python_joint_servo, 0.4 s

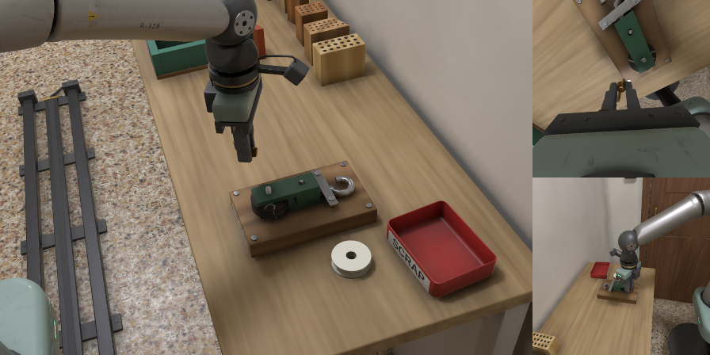R joints -13 16 9 99 -3 65 49, 496 168 948, 1 0 -100, -44 -90 0, 15. Torso joints 384. Camera 360 -542 1552, 16 72 -68, 95 -29 -8
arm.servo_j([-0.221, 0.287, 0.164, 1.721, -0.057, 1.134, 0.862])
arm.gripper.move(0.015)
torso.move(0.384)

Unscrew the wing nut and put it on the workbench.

arm.servo_j([-0.253, 0.361, 0.228, 1.778, -0.092, 1.009, 0.686])
arm.gripper.move(0.000)
